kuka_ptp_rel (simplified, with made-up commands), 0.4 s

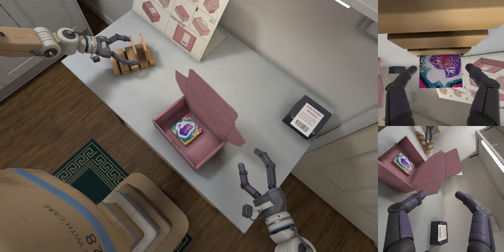R joints 67 65 -96 106 4 15 93, 473 -180 1063, 50 83 -24, 47 -3 88, 59, tips 0 -38 146, 0 38 147. L joints 68 57 -118 63 17 17 -1, 561 429 903, 75 -40 -53, 47 88 0, 102, tips 0 60 146, 0 -59 147. Torso joints 571. Base. Camera 256 -121 1670, 27 20 -94, 67 -74 4

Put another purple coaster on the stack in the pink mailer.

R: GRIP(59.8)
L: PTP_REL {A1 -0.58, A2 -0.94, A3 0.36, A4 -1.27, A5 0.12, A6 0.22, A7 0.28}
L: GRIP(103.1)
